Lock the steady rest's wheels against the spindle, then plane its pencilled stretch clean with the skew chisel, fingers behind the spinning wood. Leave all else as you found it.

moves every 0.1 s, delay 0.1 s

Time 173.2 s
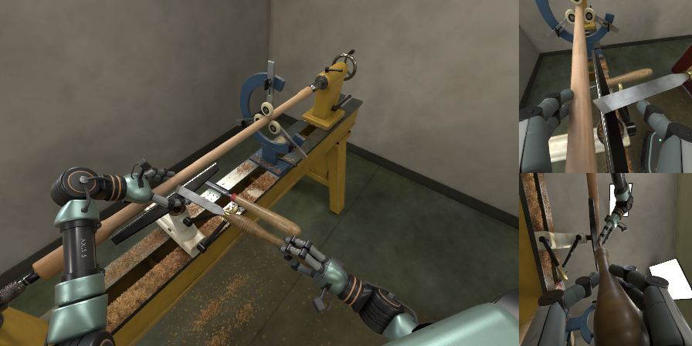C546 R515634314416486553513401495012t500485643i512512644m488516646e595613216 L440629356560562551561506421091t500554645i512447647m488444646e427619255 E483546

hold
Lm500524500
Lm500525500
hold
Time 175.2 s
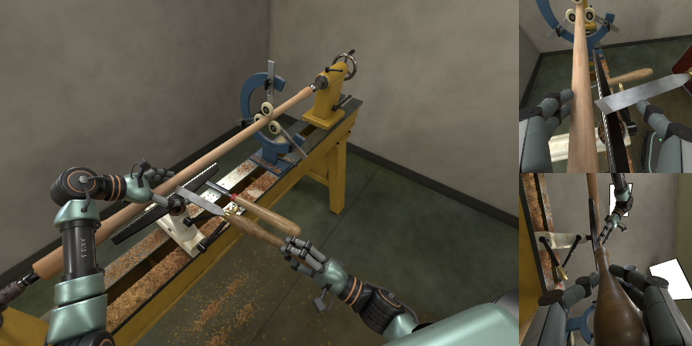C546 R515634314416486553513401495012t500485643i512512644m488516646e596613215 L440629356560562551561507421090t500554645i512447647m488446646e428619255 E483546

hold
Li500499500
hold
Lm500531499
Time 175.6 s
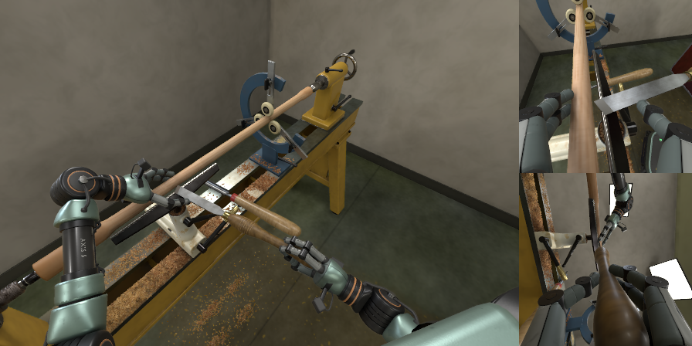C546 R515634314416486553513401495012t500485643i512512644m488516646e596613215 L440629356560562551561507421090t500554645i512447647m488446646e428619255 E483546

hold
hold
hold
Lm500531499
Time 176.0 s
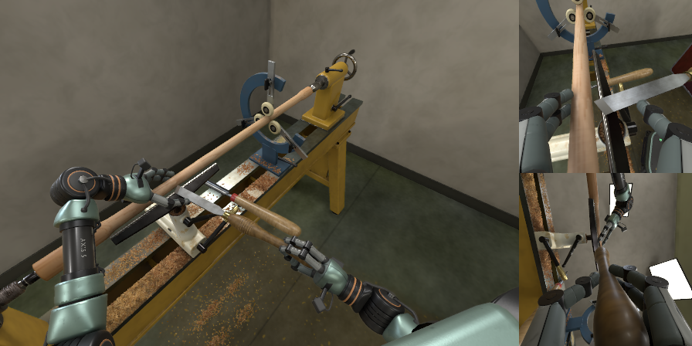C546 R515634314416486553513401495012t500485643i512512644m488516646e596613215 L440629356560562551561507421090t500554645i512447647m488446646e428619255 E483546

hold
Lm500532499
hold
hold
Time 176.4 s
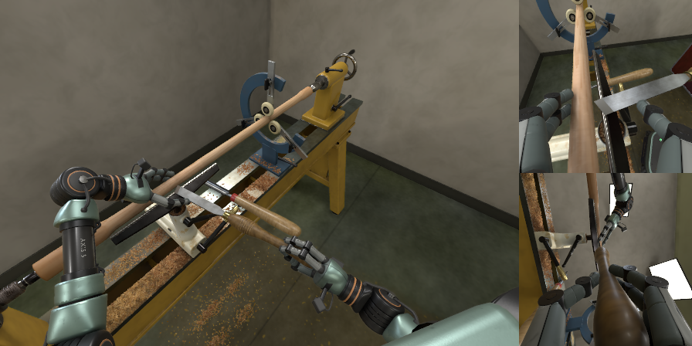C546 R515634314416486553513401495012t500485643i512512644m488516646e596613215 L440629356560562551561507421090t500554645i512447647m488446646e428619255 E483546

hold
L505506495
Lm500532499
hold
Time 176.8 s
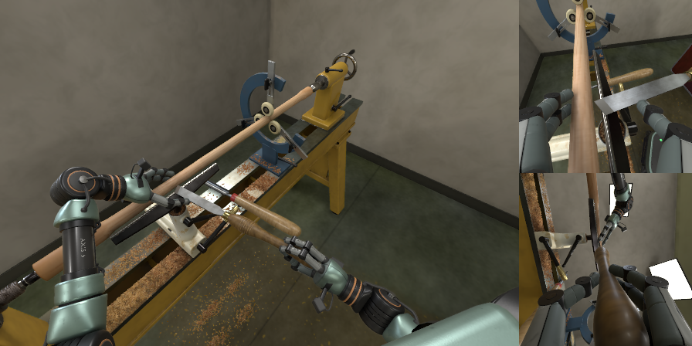C546 R515634314416486553513401495012t500485643i512512644m488516646e596613215 L440629356560562551561507421090t500554645i512447647m488446646e428619255 E483546

hold
hold
hold
hold
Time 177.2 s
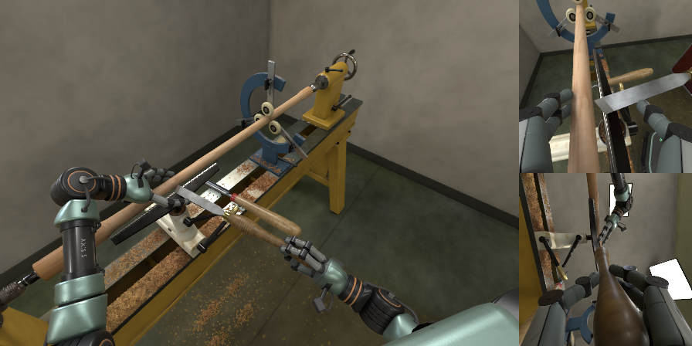C546 R515634314416486553513401495012t500485643i512512644m488516646e596613215 L440629356560562551561507421090t500554645i512447647m488447646e428619255 E483546

hold
hold
hold
R499499499
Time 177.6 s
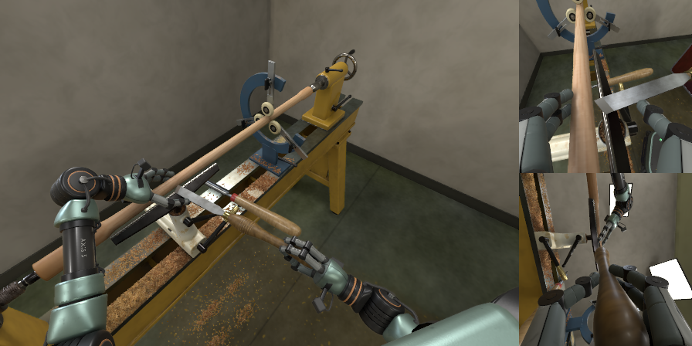C546 R515634314416486553513401495012t500485643i512512644m488516646e596613215 L440629356560562551561507421090t500554645i512447647m488447647e428619255 E483546

R497499499
R497499499
hold
hold
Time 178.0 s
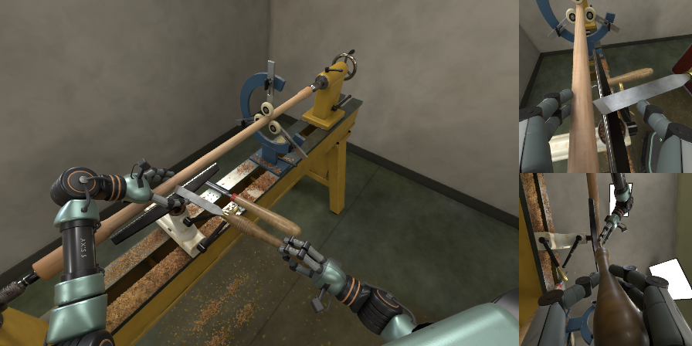C546 R514634314416486553513401495012t500485643i512512644m488516646e594614215 L440629356560562551561507421090t500554645i512447647m488446647e427619255 E483546

R500498500
hold
hold
R500499500 Lm500533498
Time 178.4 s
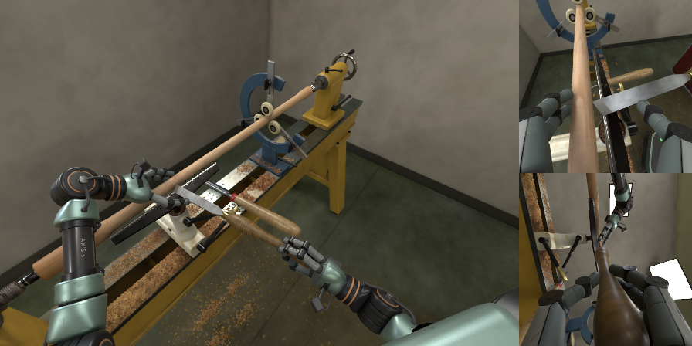C546 R514634314416486553513401495012t500485643i512512644m488516646e594614215 L440629356560562551561507421090t500554645i512447647m488446647e427619255 E483546

hold
L506505495
hold
hold
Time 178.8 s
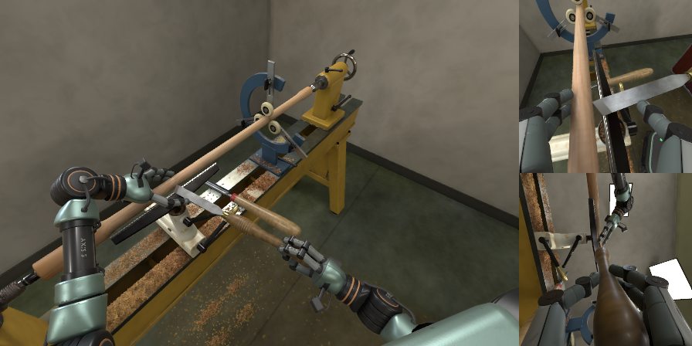C546 R514635314416486553513401495012t500485643i512512644m488516646e594614215 L440629357559562551561507421090t500554645i512447647m488446647e427619255 E483546

hold
Lt500500501
R500498500 Lm500534498
L506507496
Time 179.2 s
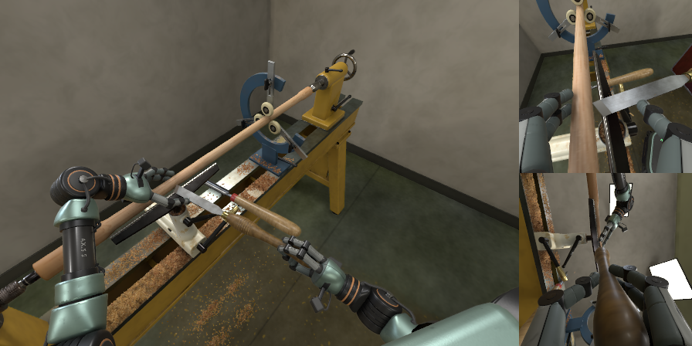C546 R514634314416486553513401495012t500485643i512512644m488516646e594614215 L440628357559562551561507421090t500554646i512447647m488446647e427619255 E483546

hold
R500499500
Lt500500499
hold
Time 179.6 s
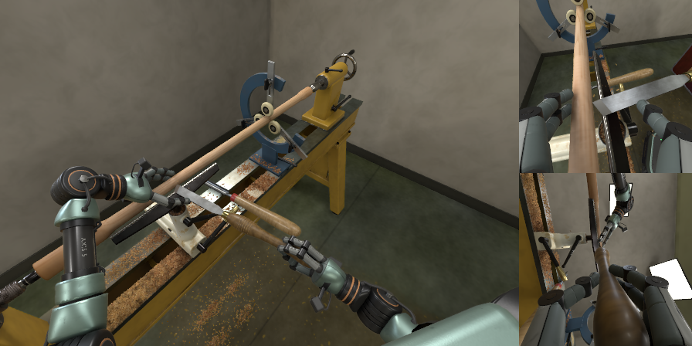C546 R514634315416486553513401495012t500485643i512512644m488516646e594614216 L440628357559562552561507421090t500554646i512447647m488446647e428619255 E483546

hold
hold
Lm500534497
hold
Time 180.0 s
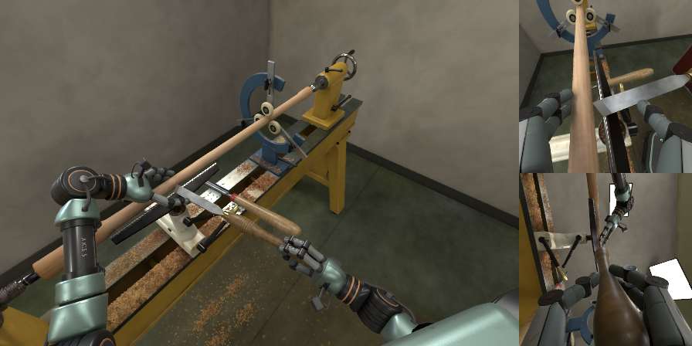C546 R514634315416486553513401495012t500485643i512512644m488516646e594614216 L440628357559562551561507421091t500554645i512447647m488446647e428619255 E483546

R501498500
hold
hold
R502499498 L506508495
